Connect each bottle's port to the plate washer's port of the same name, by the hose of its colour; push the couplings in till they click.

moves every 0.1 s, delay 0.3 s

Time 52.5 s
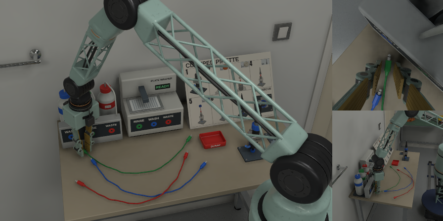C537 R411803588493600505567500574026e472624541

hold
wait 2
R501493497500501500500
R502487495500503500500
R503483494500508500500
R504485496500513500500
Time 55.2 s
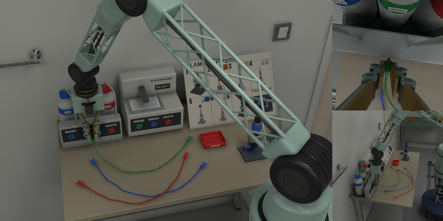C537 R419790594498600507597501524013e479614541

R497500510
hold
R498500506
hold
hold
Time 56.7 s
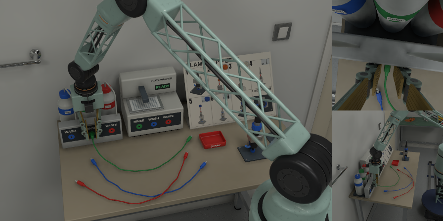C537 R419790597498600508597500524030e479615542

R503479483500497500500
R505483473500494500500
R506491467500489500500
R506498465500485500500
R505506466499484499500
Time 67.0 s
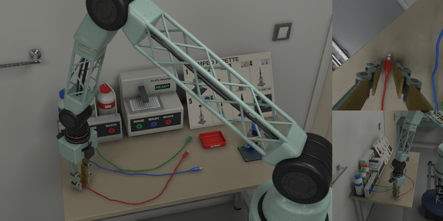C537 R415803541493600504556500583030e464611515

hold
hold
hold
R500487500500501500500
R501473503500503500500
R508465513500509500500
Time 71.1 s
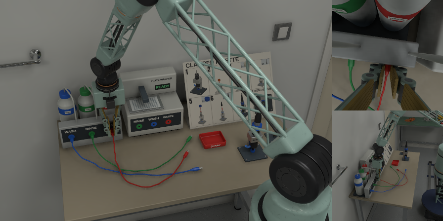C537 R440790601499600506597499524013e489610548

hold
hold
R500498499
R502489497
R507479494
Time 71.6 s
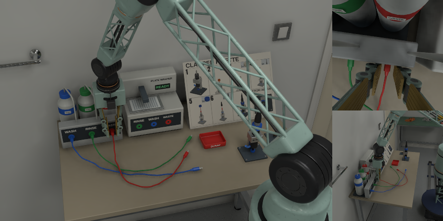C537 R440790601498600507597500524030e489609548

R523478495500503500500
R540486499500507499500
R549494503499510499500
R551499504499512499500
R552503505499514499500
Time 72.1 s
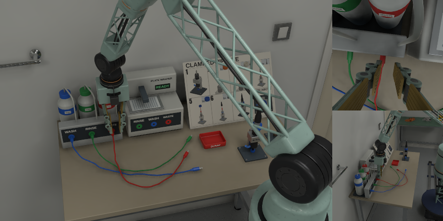C537 R446783600498600508598500521030e493602545

R551504505500514499500
R551503505500514498500
R551503505500514498500
R551504506499514498500
R552504505499514498500
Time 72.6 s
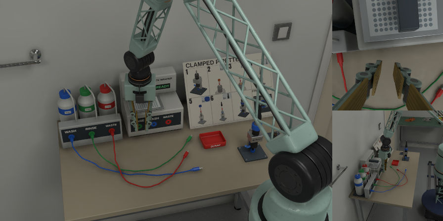C537 R474783602499600508600501497030e508595550

R551504506500514498500
R551505505500514498500
R549508506500514498500
R546511505500513498500
R535513503500510498500
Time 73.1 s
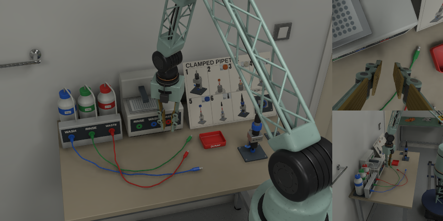C537 R504785605502600508595501468030e525592559

R523512502500506498500
R511508502500503498500
R503503501
hold
hold
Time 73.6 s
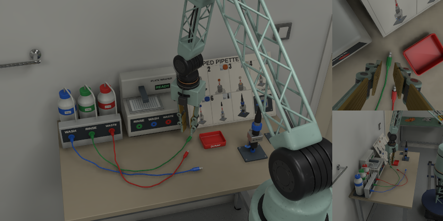C537 R521791606503600507589500454030e533594566

R500509500501500500500
R500517500
R499523500
R499523500501500500500
R500519500
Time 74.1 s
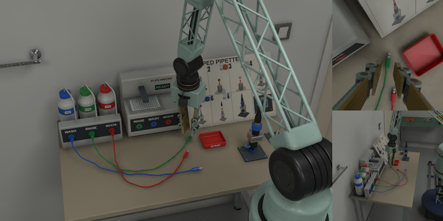C537 R521795606504600507589500454030e532598569

R500512501
R500505500
hold
hold
R500500500500500500471
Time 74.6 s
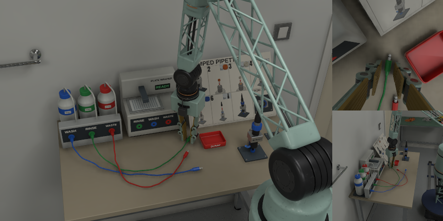C537 R521803606504600508589500454029e530605573

hold
hold
hold
hold
hold
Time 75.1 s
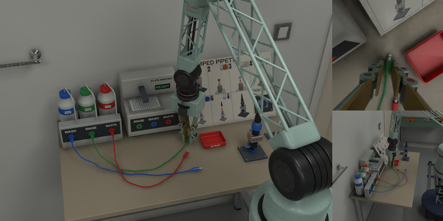C537 R521803606504600508589500454014e530605573

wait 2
R497490500500499500500
R492480499500497500500
R480477494500492500500
R467482492500487500500
R460488490499484499500
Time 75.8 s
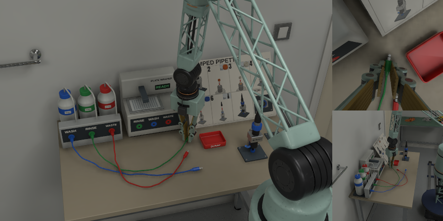C537 R519799606504600508590500455013e530601570

R458493489499483500500
R457496490500482501500
R457496489500482501500
R456497489500482502500
R456497491499483502500
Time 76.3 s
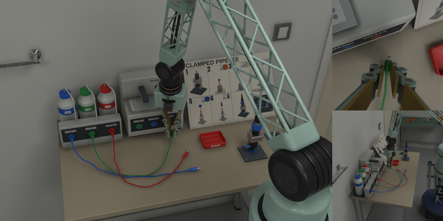C537 R498793601503600509599499483013e518597560

R458497496499483501500
R460497501499483501500
R469499508499487502500
R481500513500493502500
R492500510500497502500
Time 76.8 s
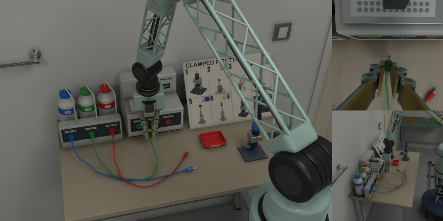C537 R477791598501600509599498513013e508598554

hold
R501499501501500501500
hold
hold
R500500504
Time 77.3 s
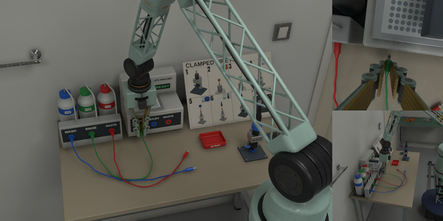C537 R470790602498600509597500523013e505601554

R499501508
R499501509
R498500509
R498499509
R498500509
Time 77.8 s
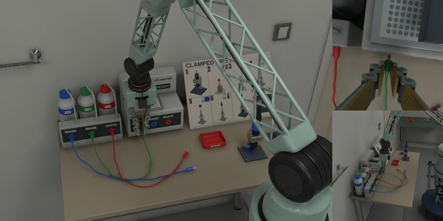C537 R470791605498600509597500523013e505601555

R498501511
R498501510
R498501510
R498501509
hold
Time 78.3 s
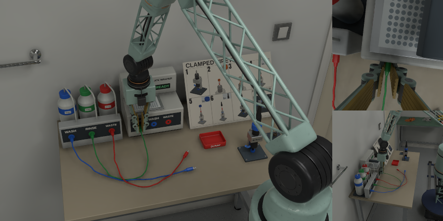C537 R469790608498600508597500524013e506603556

hold
R499501503
R500501501501500501515
R501501500
hold
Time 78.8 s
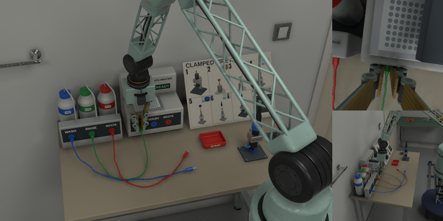C537 R469790609498600508597500524013e506603557

R500500500
R500498499
R501489496
R505481492500501499500
R518480485500504499500
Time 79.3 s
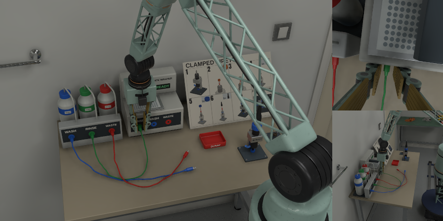C537 R469790609497600509597501524029e506602557

R530487479500508500500
R538494478500514500500
R541500478499518499500
R541504479498519499500
R542505478498519499500
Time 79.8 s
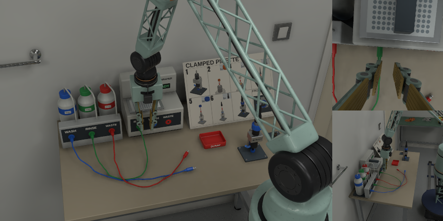C537 R478783601498599510599501515029e511594552

R542506478499520499500
R540507480499519498500
R533508483499516498500
R526508486499513498500
R524509488499512498500
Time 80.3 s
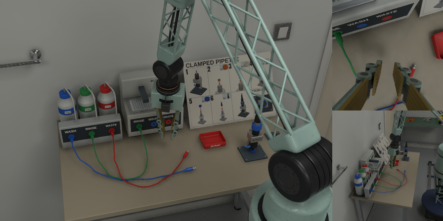C537 R500785589500600510598502479029e519588552

R520510490499510499500
R515510492500507499500
R512510493500505499500
R507507495
hold
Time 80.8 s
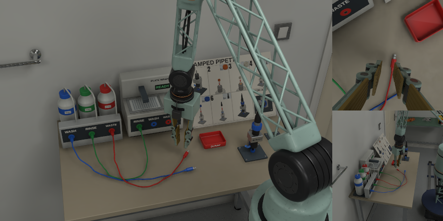C537 R514790582503600508590501456029e524590556

R501501498500500499500
hold
hold
R500506500
R500512500500499500500
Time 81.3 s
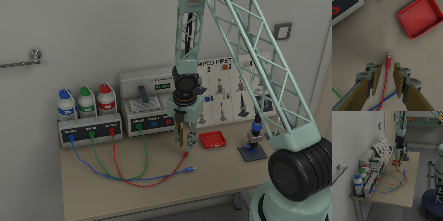C537 R516791581504600508589500454029e523591557

R500515500
R500513500500499500500
R500512500
R499512501
R499512500501499501500
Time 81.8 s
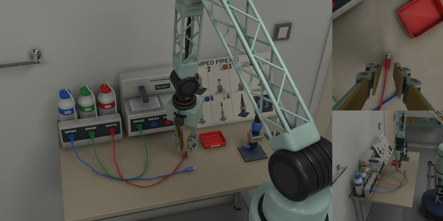C537 R516797581504600507590499456029e521596561

R499511501
R500509501501500500500
hold
R500500500501500500471
R500501501
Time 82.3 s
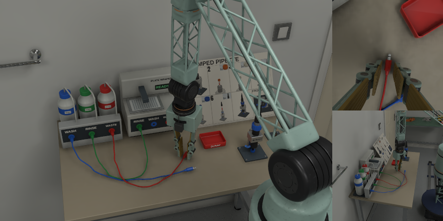C537 R516803581504600507590499457029e519601564

R500501500500500500500
hold
hold
hold
R500494501
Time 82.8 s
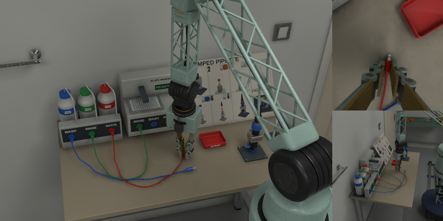C537 R516804581504600508590499456013e518602565

R500488502500499501500
R500485501500498501500
R497488505500496500500
R497493504499494499500
R495492507500493499500
R495492508500494500500
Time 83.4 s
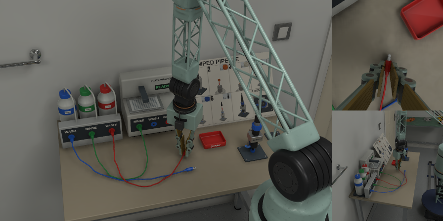C537 R516799582503600508591500458013e521597562

R497494505499493500500
R492491514500492500500
R495498508499493499500
R495496509498491499500
R486489523501491502500
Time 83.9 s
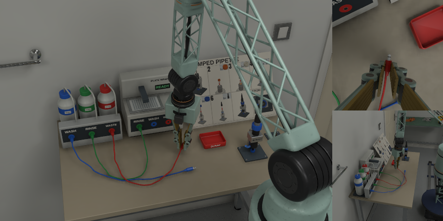C537 R513794586502600510595501469013e522594560

R499503502497490499500
R486488525501486501500
R488498520501488501500
R492497515498486499500
R487495523501484501500
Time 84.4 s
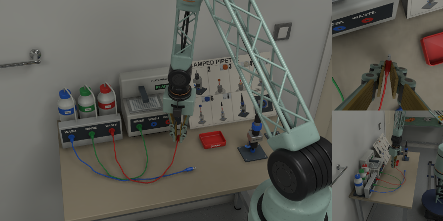C537 R511793591502600508599499485013e523594560

R489497524501483501500
R490498524501485501500
R492499522501490501500
R494498518501494501500
R497499510501497501500
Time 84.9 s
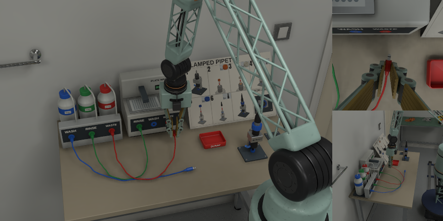C537 R505791602499600509599500513013e524595562

hold
hold
R498499504500500499500
R497499508
R497500509
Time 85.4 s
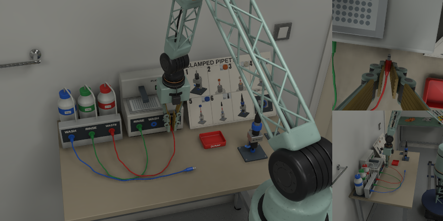C537 R502790610497600509597501523013e526597564

R498500509
R498500509
R498500509
R497500511
R497500510
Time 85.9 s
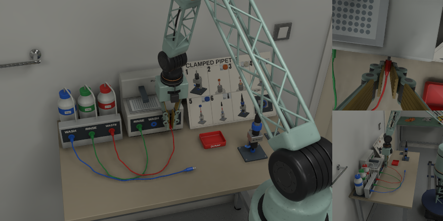C537 R501790613498600508597500523013e525598565

R497500510
R497500510
hold
hold
hold
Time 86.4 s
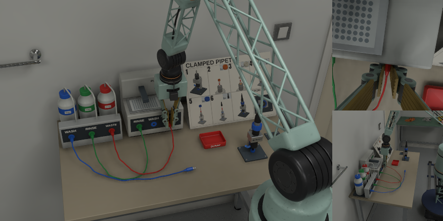C537 R500790616498600508597500523013e525599566

R499500504
R499500501501500500516
R500500501
hold
hold
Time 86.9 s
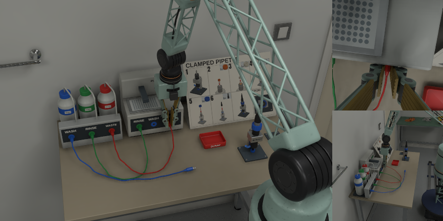C537 R500790616498600508597500524013e525599566

R500499499
R500489497
R501479494
R502475491500503500500
R503478490500508500500
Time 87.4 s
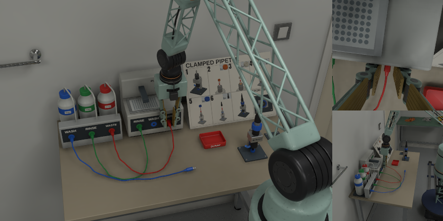C537 R500790616499600508597499523030e526597565

R504481488499513500500
R505483484499516500500
R506486482499517500500
R506488480500518499500
R507490479499518499500
